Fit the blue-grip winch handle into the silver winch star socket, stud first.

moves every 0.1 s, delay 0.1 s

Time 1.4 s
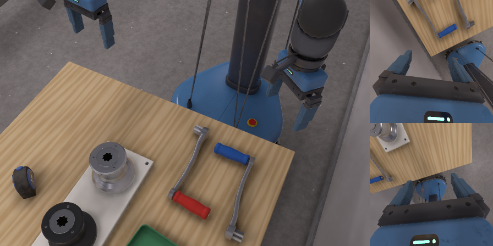C556 R441654418499600493418503557094e477619489 L552653362495599489460508591094e579623439

hold
B501499500
B505497500
B511493500
B516490500
B520487500
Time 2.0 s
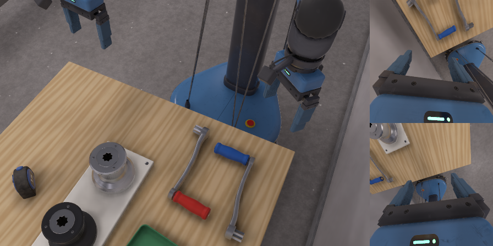C556 R437653416499600493418503557094e473619487 L548653360495599489460508591094e575623437

B524484500
B527482500
B529481500
B530480500
B531479501
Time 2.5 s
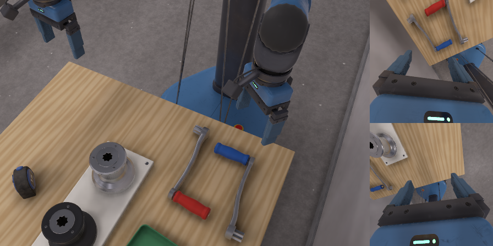C556 R419654407499600493418503557094e456619479 L529653351495599489460508591094e558623429

B531479501
B530480500
B528482500
B525484500
B522486500
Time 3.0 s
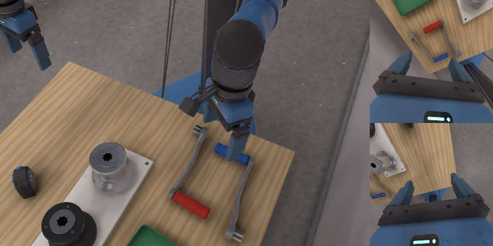C556 R403654399499600493418503557094e439619471 L513654343496599489460508591094e541623420

B518488500
L502499501 B513491500
B507495500
hold
hold
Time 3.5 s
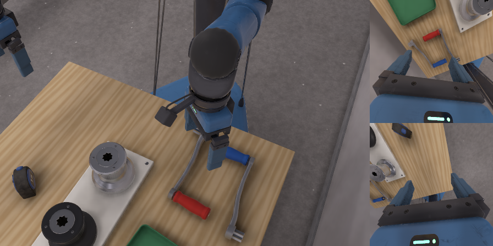C556 R396654396500600493418503557094e433619467 L507654340496599489460508591094e535623417

hold
hold
hold
hold
L502503501498498502460
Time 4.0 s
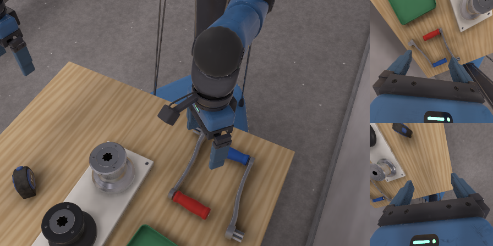C556 R397654396499600493418503557094e433619467 L507654340495599489460508591094e535623417

L507506503496495505460
L512509505493493508460
L516511507491491510500
L517512508491489512460
L516513507491489512467
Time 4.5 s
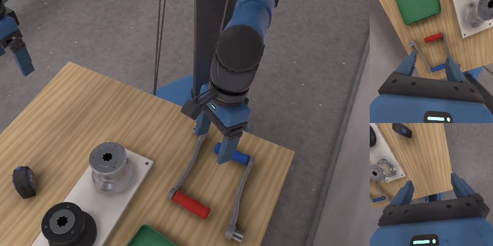C556 R397654396499600493418503557094e433619467 L514659343483595475445512583058e542629431

L515517506490490511500
L515521506490490511500
L516523506491489511500
L517525506490489511500
L518526507490489511500
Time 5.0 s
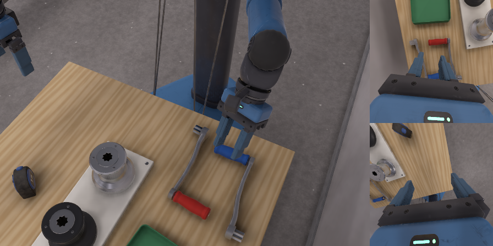C556 R397654396499600493418503557094e433619467 L524672346470582451425512566040e548633452

L517527507490490512500
L516530506490490512500
L517533506490490511500
L518534507491490511500
L517533507491490511500
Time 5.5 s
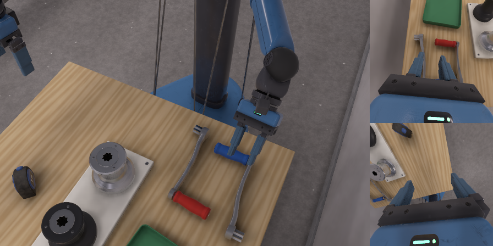C556 R397654396499600493418503557094e433619467 L532687349465566433414504550040e548633466

L514527506492491508500
L511519504495493505500
L506510502498497503500
L501503501499499501500
hold
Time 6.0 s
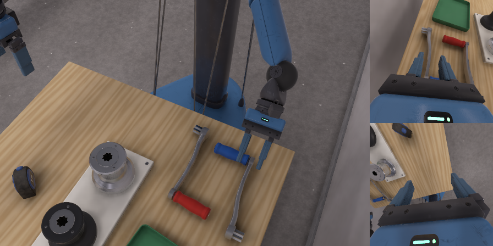C556 R397654396499600493418503557094e433619467 L537696351466556425409500541040e547632468

hold
L500505498
L499512496
L497519493
L497524491
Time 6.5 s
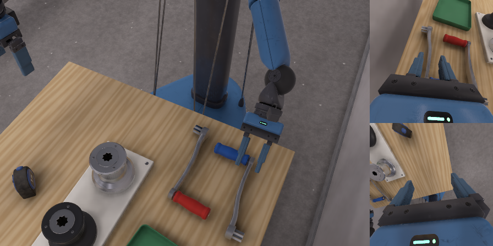C556 R397654396499600493418503557094e433619467 L536701349466556424409500541040e548633465

L497522491
L497518494501500500483
L498512497
L500506498
hold
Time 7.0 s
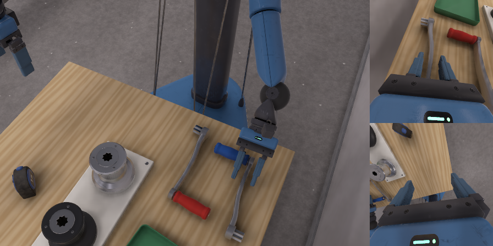C556 R397654396499600493418503557094e433619467 L535710346466557425409500541033e549633457

L500500500
L500500500500500500477
hold
hold
hold
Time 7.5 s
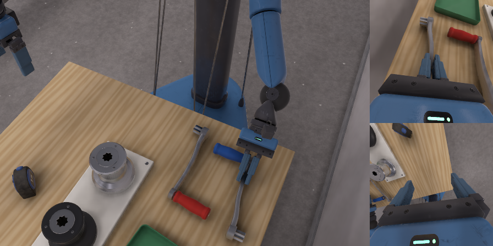C556 R397654396499600493418503557094e433619467 L535710346466557425409500541011e549633457

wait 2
L500493500
L500484500
L500474499
L500468501
L500470501
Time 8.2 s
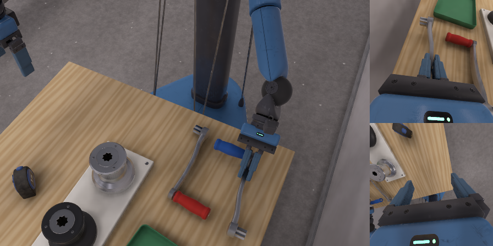C556 R397654396499600493418503557094e433619467 L535699346467558425409500541011e548633462

L499479501
L499489499
L500496499
hold
hold
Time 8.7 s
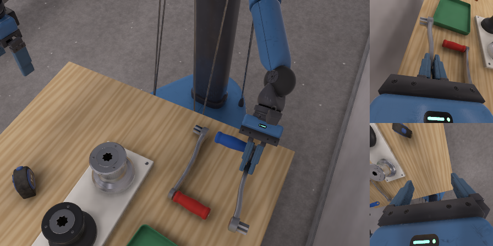C556 R397654396499600493418503557094e433619467 L535695346466557425409500541011e548633464

L496495503501500504500
L492491506502501508500
L487486508504501512500
L483483509507500515500
L481482509508500517500
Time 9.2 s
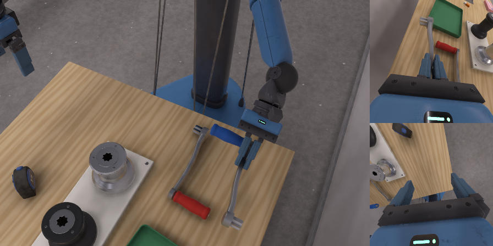C556 R397654396499600493418503557094e433619467 L530690349456556430410481540011e548633466

L480482510507501517500
L479482511507501517500
L477481512508500517500
L476481513508500517500
L476481513507501517500
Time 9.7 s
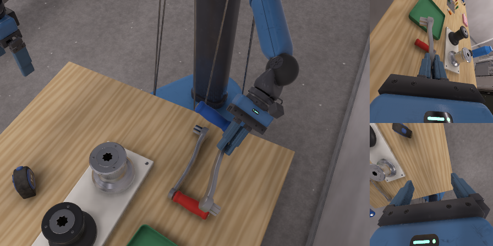C556 R397654396499600493418503557094e433619467 L518681355439550439422448535011e548632469

L475482513507501518500
L474483514508501518500
L473484515508501517500
L471485516507500517500
L470486516507500517500
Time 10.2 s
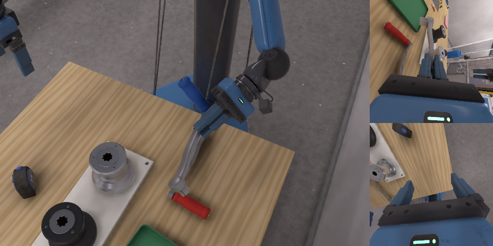C556 R397654396499600493418503557094e433619467 L502672363424536446444421525011e549632472

L470486517508501517500
L470488517508501517500
L469490517507501517500
L467492518507501517500
L466493518507501517500
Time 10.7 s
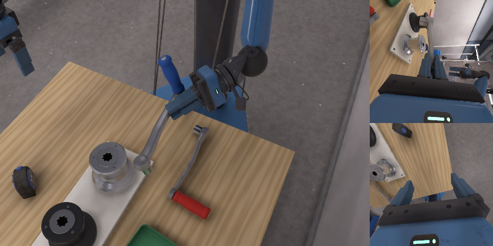C556 R397654396499600493418503557094e433619467 L483666373414516451476404511011e553631475

L467496518507500516500
L469499517507500515500
L473502515506501513500
L479505512504501510500
L488509507502501506500
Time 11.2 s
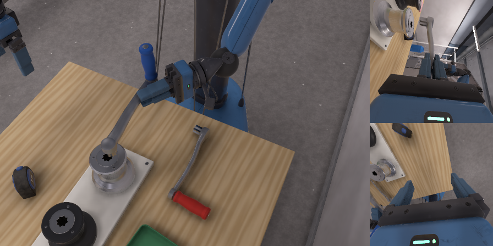C556 R397654396499600493418503557094e433619467 L469667380412501452498400500011e557632470

L495512503
L499511501
L500507501
L500503501
hold
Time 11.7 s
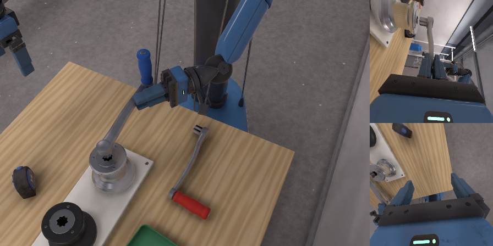C556 R397654396499600493418503557094e433619467 L468672381412500453500400500011e556632468

hold
L500498500500500501500
hold
L500500500
L500502500501499500500
L500502500
L500502500
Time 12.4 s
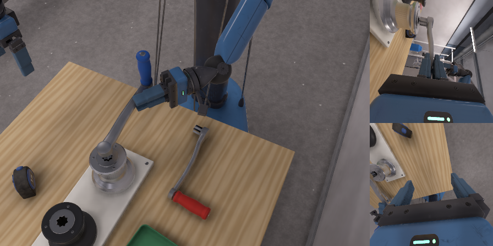C556 R397654396499600493418503557094e433619467 L467673381412501452500400498011e556632467

L500503500
L500503500
L500503500
L501505500501500500500
L500505500
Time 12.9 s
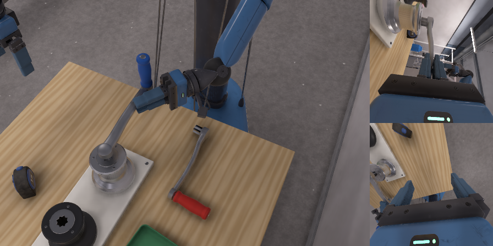C556 R397654396499600493418503557094e433619467 L467676380412501452500400498011e555632466

L500504500
L500504500
L500504500
L501504501
L501504501
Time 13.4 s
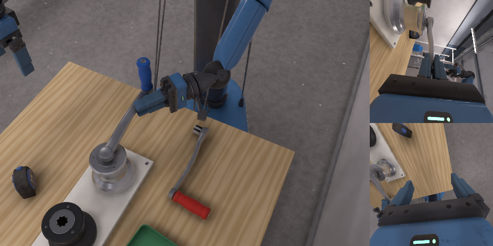C556 R397654396499600493418503557094e433619467 L467679380412501452500400497011e554633465

L500504501501500500500
L500503501
hold
hold
hold
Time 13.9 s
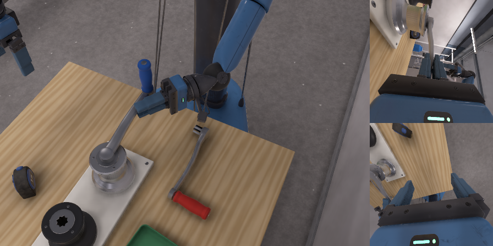C556 R397654396499600493418503557094e433619467 L467680381412501452500400498011e553633464

L500501500501500499529
hold
hold
hold
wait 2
L503499502
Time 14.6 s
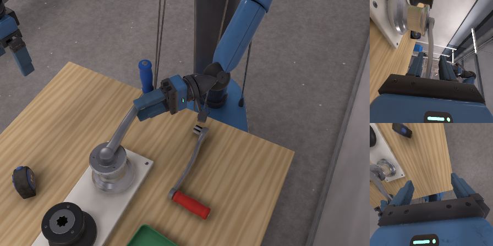C556 R397654396499600493418503557094e433619467 L467680380412502452499400497040e553633464

L510499506
L518500511
L527500515
L529499516
L524498513
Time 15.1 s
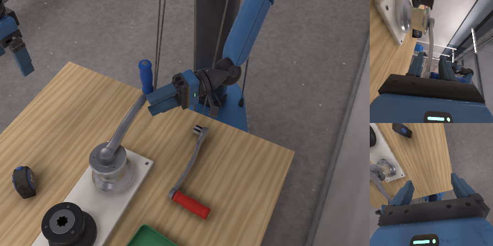C556 R397654396499600493418503557094e433619467 L478680387412503452499400497040e556631473

L516499509
L509500505
L504500502
hold
hold
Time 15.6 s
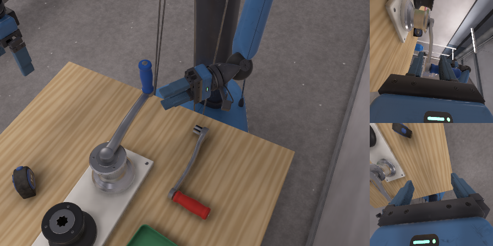C556 R397654396499600493418503557094e433619467 L483680389412502452499400497040e556630477

hold
hold
hold
hold
hold
hold
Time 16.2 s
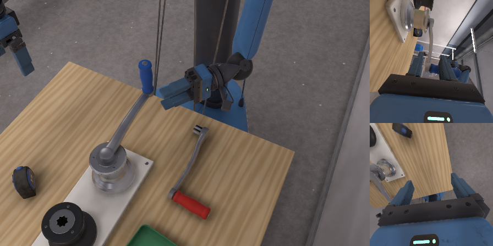C556 R397654396499600493418503557094e433619467 L483680389412502452499400497040e556630477

hold
hold
hold
hold
hold
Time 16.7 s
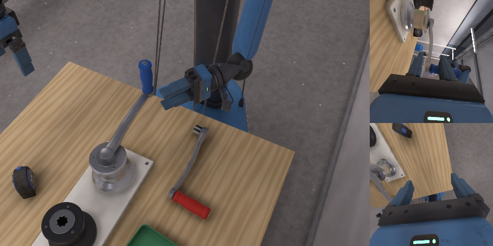C556 R397654396499600493418503557094e433619467 L483680389412502452499400497040e556630477

done
